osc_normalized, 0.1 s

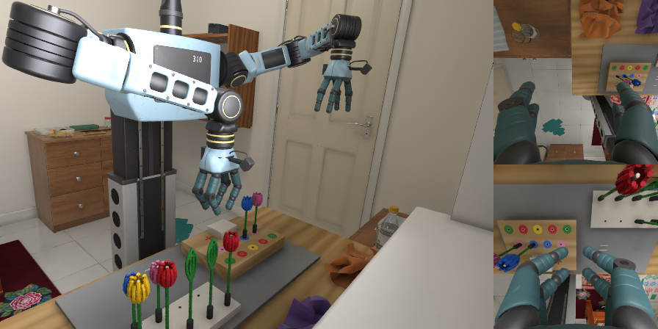R 378 -106 193, -1 1 -100, 1 -100 -1, 20, tips 18 -18 131, 19 18 131, -19 18 131, -19 -18 131. L 428 315 405, 0 0 -100, 0 -100 0, 112, tips 19 66 131, 19 -66 131, -19 -66 131, -19 66 131. Base. Camera 825 -554 465, -61 74 -27, 76 65 7

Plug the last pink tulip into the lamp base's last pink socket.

[0.036, -0.146, -0.006, 0.000, 0.000, 0.000, 0.64, 0.000, 0.000, 0.000, 0.000, 0.000, 0.000, 0.000, 0.000, 0.000, 0.000, 0.000, 0.000, 0.000, 0.000, 0.000, 0.000, 0.000, 0.000, -1.00, 0.000, 0.000, 0.000, 0.000, 0.000, 0.000, 0.000, 0.000, 0.000, 0.000, 0.000, 0.000, 0.000, 0.000, 0.000]
